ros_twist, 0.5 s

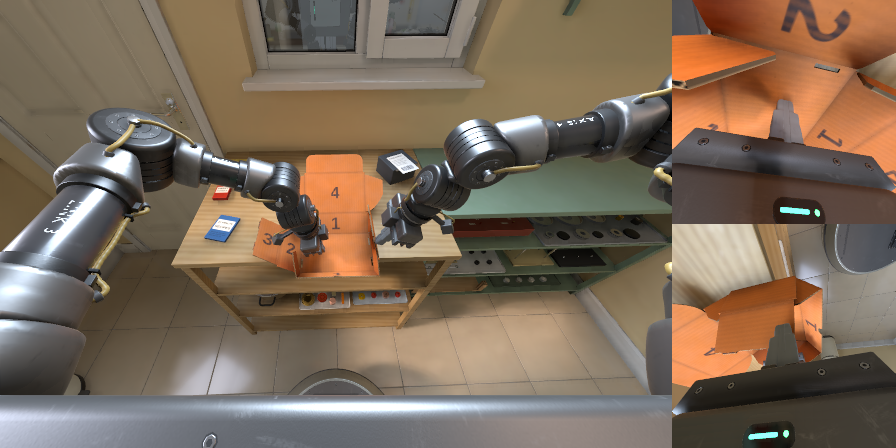R 461 -114 140, 13 36 -93, -99 2 -13, 0. L 515 47 17, 15 -23 -96, 99 6 14, 0. Base. Head 0 50. Camera 124 1 600, 64 0 -76, 0 -100 0

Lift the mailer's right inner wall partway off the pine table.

right_twist: {linear: {x: 0.006, y: -0.173, z: -0.054}, angular: {x: 0.34, y: 0.01, z: 0.01}}
right_gripper: {position: 0.000}
left_twist: {linear: {x: 0.011, y: 0.002, z: 0.012}, angular: {x: 0.00, y: 0.00, z: 0.00}}
left_gripper: {position: 0.000}
cmd_vel: {linear: {x: 0.000, y: 0.000}, angular: {z: 0.000}}
head: {pan: 0.00, tilt: 0.00}
